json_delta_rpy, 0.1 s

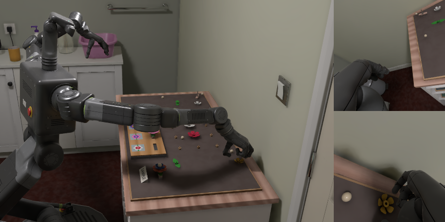R 618 -582 32, -1 0 -100, 77 -63 -1, 34, tips 15 13 109, 15 81 111, 6 44 74, -10 41 66, -21 40 60. L 401 337 264, 0 0 -100, -100 0 0, 96, tips 15 12 123, 21 -106 124, 4 -106 125, -13 -107 122, -28 -104 102. Base. Camera -379 -1551 893, 50 75 -43, 84 -54 2

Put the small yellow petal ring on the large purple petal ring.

{"right": {"position": {"x": 0.8, "y": -1.9, "z": -3.7}, "rotation": {"roll": 0.0, "pitch": -0.3, "yaw": 0.0}, "grip": 0.33, "thumb": {"thumb_x": 0.0, "thumb_y": 1.7, "thumb_z": 0.2}, "index": {"index_x": 0.2, "index_y": -2.1, "index_z": 0.0}}}
